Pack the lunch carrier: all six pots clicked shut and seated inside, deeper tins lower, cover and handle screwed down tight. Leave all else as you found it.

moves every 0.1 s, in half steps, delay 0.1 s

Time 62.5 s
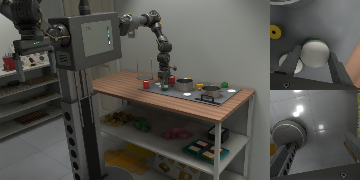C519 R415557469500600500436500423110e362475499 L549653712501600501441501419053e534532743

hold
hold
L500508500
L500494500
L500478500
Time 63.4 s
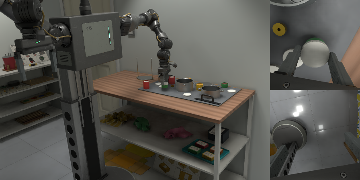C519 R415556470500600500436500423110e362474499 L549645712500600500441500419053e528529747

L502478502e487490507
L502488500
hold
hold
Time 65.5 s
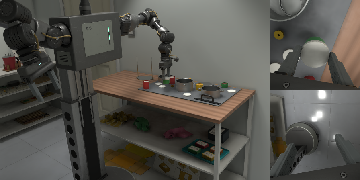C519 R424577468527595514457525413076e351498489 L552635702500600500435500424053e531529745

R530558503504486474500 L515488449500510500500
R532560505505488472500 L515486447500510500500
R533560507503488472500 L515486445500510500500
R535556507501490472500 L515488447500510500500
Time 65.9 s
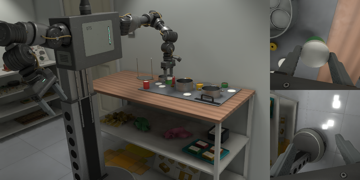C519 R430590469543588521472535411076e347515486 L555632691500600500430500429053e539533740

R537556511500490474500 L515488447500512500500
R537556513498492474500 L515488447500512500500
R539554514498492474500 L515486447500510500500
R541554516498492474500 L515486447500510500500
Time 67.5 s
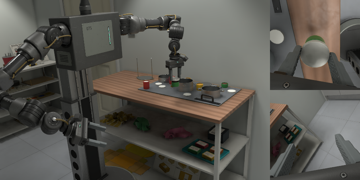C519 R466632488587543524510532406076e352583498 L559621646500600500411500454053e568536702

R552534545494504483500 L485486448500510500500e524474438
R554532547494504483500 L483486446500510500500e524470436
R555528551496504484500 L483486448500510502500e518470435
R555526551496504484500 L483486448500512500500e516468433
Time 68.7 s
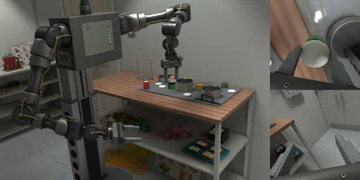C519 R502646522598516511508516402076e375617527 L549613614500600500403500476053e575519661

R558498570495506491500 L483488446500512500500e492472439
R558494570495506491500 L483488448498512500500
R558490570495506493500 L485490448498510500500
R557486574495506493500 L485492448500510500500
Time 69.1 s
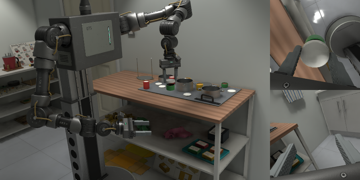C519 R514645536599510506505511401076e385624540 L546610603500600500401500484053e573515650

R557482574495506493500 L483494448500512500500
R552482567495506493500 L485494450500510500500
R532486543 L489496467500506500500
R512494519
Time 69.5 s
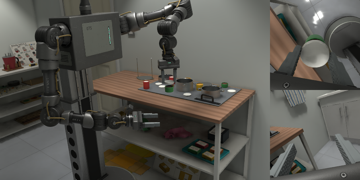C519 R525642551600505502502507400076e394627551 L543609593500600500400500491053e571514639

hold
hold
hold
R504498502498500500500 L500500496
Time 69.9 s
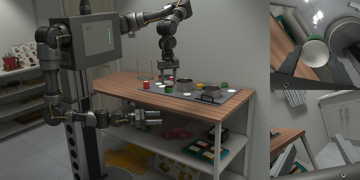C519 R526642552600505502501507400076e394627551 L542609592500600500400500492053e571514639

R521488528496502498500 L494498477500504500500
R541476558494504495500 L488496459500510500500
R551466575494506495500 L485496448500512500500
R551462575494506495500 L483498448500512500500
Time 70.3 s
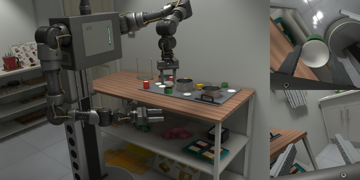C519 R530639558600504500500505400076e398628556 L541609588500600500400500495053e569514635

R548460571494504495500 L485508450498510500500e480498452
R542462564 L486520457498508500500e484506458
R530470549496502498500 L492536473e491526469
R519480530 L497548490500502500500
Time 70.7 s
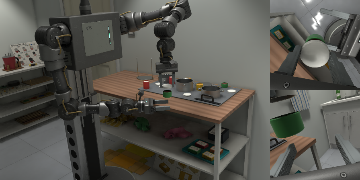C519 R541631574600500497497501400076e410627570 L538611577500600500400500503053e565516624

L500544498
L500532500
R498500500 L498516500
hold
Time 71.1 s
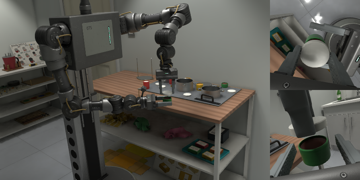C519 R543629576600500497497500400076e411627572 L538619576500600500400500503053e566522622

hold
hold
hold
R500500500500500500488 L502492498
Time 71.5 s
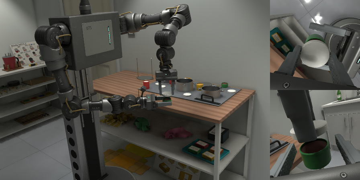C519 R543629576600500497497500400076e411627572 L538620576500600500400500503053e566522622

L504484498
L504486498
hold
hold
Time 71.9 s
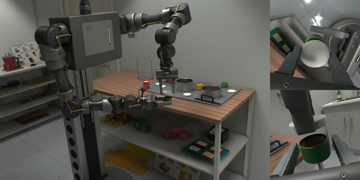C519 R543629576600500497497500400064e411627572 L538618576500600500400500503053e566521623

R500500500500500500476
hold
hold
R500498500
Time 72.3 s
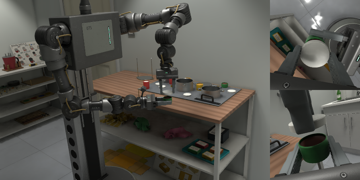C519 R543629576600500497497500400045e411627572 L538618576500600500400500503053e566521623

L498498500
R500498500500500500494 L500492500
R500500500 L498484500
L500478500
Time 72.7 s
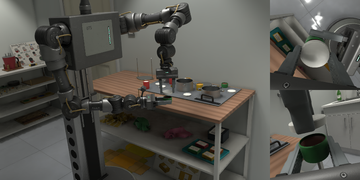C519 R543628576600499497497500400045e411627572 L538617576500600500400500503053e566520623

L498476498
L498472498
L498470498
hold
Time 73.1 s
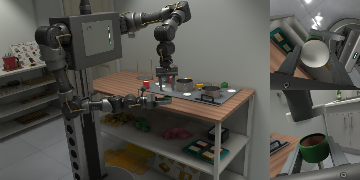C519 R543629576600500497497500400044e411627572 L538612576500600500400500503053e565517624

hold
hold
hold
hold
L500480504
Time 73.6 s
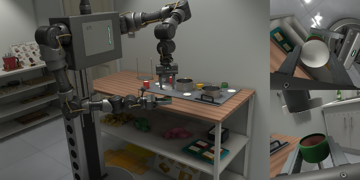C519 R543629576600500497497500400044e411627572 L538612576500600500400500503053e565516624

L503466514
L510472545
L518496582502498500500
L526510609500496500500e533500597
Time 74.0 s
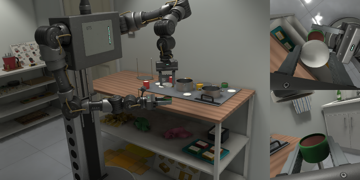C519 R542629576600500497497500400044e411627572 L539607582500600500400500503053e568513633

L531518625500496500500
L530520629500496500500
L528520627502496500500
L528520627502496500500
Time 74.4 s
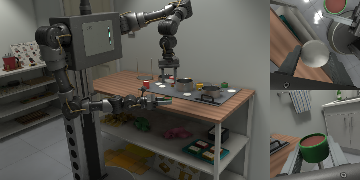C519 R543629576600500497497500400044e411627572 L546611607500600499400500500053e574516658

L528520627502496500500e501520641
L528522629500496500500e486520645
L530520629500496500500e473524656
L530520629
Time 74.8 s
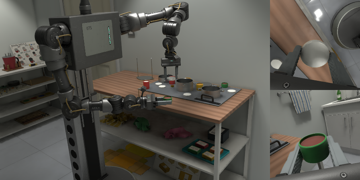C519 R543629576600500497497500400044e411627572 L552615634500600499400500497053e572521689

L528520629502496500500
L528520631502496498500
L524520631500496498500
L508522629500496500500
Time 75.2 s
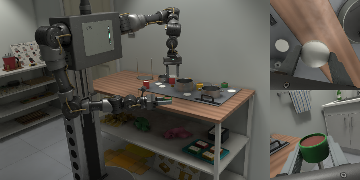C519 R543629576600500497497500400044e411627572 L558619661500600500400500495053e557530721

L490522628502496500500
L470522624502496498500e386536606
L451520618500496498500e379510591
Re500502500 L433518612502496500500e378476579
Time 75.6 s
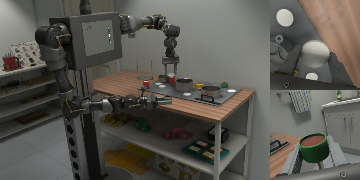C519 R543629576600500497497500400044e411627572 L555624687500600499400500492053e533537744

L424516607502496500500e380460563
L414516600500496500500e372468556
L407518594500496500500e359476549
L408516586500496498500e356488537
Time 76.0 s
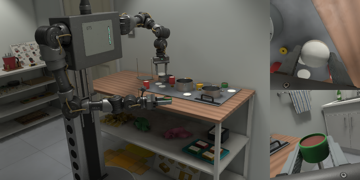C519 R543629576600500497497500400044e411627572 L538628709500600500401500489053e506531756

L410514578500496500500e357490525
L420512565
L435510550
L457506534500498500500
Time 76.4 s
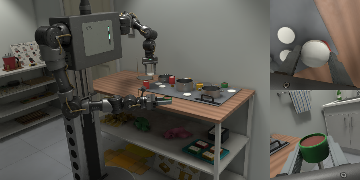C519 R543629576600500497497500400044e411627572 L521631724500600500401500487053e480529759

L472506521
L485502511
hold
hold
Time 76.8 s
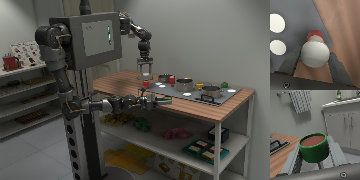C519 R543629576600500497497500400044e411627572 L515632728500600500401500487053e474528759

hold
L500518500
L500538500
L502546500e502544500
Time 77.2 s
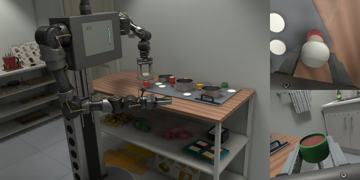C519 R543629576600500497497500400044e411627572 L515634728500600500401500486053e475531759

L502544500
L500534500
L500526500
L500520500
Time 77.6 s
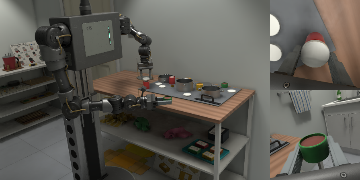C519 R543629576600500497497500400044e411627572 L515642728500600500401500487053e475538759

L500518500
L498516500
L500516500
L500516500
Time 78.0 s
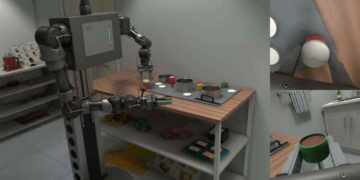C519 R543629576600500497497500400044e411627572 L515646728500600500401500487053e476540759

L500520500500500500500
L500520500
hold
hold
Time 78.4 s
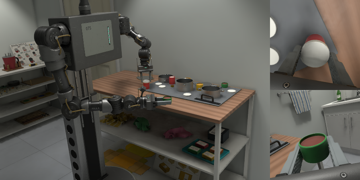C519 R542629576600500497497500400044e411627572 L515646728501600501401501487053e476540759

L500504500
L500486500e496490500
L504466498500498500500e496478502
L511450495500494500500
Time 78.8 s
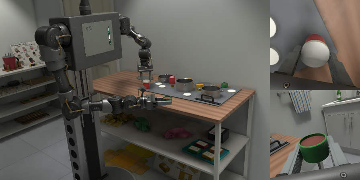C519 R543629576600500497497500400044e411627572 L516644729500600500401500486053e475538759

L531454489500484500500
L560462479500472500500
L591470474500460500500e597490497
L607472470500452502500e611498490
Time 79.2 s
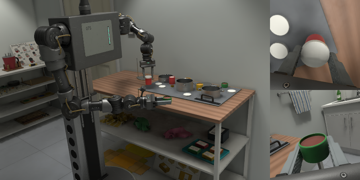C519 R542629576600500497497500400044e411627572 L524635725501600500404501472053e488533759

L614472466500446500500e612502484
L614468462500446500500e611500478
L612468464500446500500e607498472
Re500498500 L616470465500446500500e606490464
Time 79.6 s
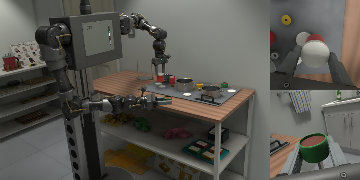C519 R543629576600500496496500400044e411626572 L548629719500600500421500439053e511533754

L618480465502444498500
L616488465502446498500
L612492466500448498500
L601496467500452500500
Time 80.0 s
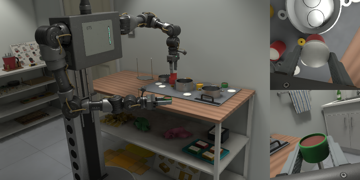C519 R543629576600500496496500400044e411626572 L572626711500600500451500413053e531533745

L587498472500458500500
L570498478500466498500
L547500486500476498500
L531498491500486498500
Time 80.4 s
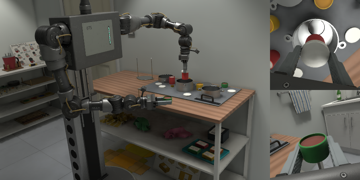C519 R543629576600500497497500400044e411626572 L589625706500600500477500403053e543534736

L514498495
L504498498500498500500
hold
hold
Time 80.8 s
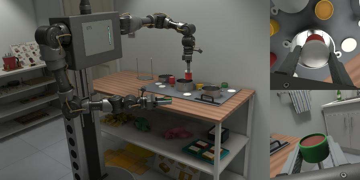C519 R543629576600500497497500400044e411626572 L592625705500600500481500402053e544534735

L498512500502500498500
L498528500
L498542500
L500548500
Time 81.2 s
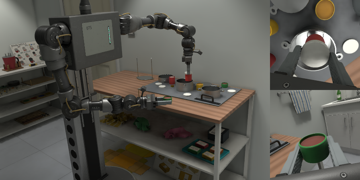C519 R543629576600500497497500400044e411626572 L592631705500600501481501402053e545535734

L500552500
L500550500
L500540500
L498530500
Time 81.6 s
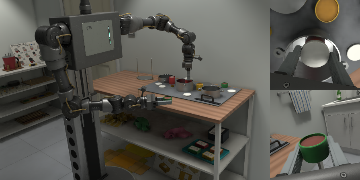C519 R543629576600500497497500400044e411626572 L592641705500600501481501402053e548537731

L498520498
L500514498
L500510500
L500508500
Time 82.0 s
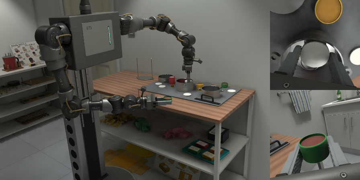C519 R543629576600500497497500400044e411626572 L592645705501600501481501402053e549538730

hold
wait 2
L498504500500500500510
L498504500500500500508
hold
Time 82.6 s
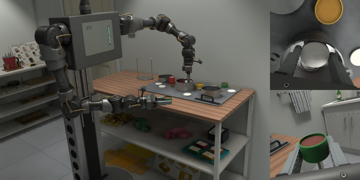C519 R543629576600500497497500400044e411626572 L592645705501600501481501402053e550538730

hold
L500492500
L500478500
L500466498500502500500
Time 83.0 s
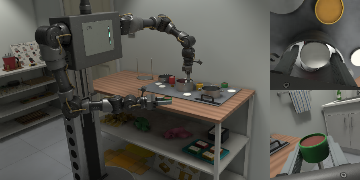C519 R543629576600500497497500400044e411626572 L592645705501600501481501402061e549538730

L498462498
L497466490500512500507
L494476477500524500500
L490486461500542500500
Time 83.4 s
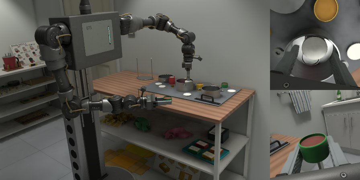C519 R543629576600500497497500400044e411626572 L592637704501600501475501403068e547536732

L485498446500560502500
L482504434500574502500
L481508424500582500500
L479514424500582500500
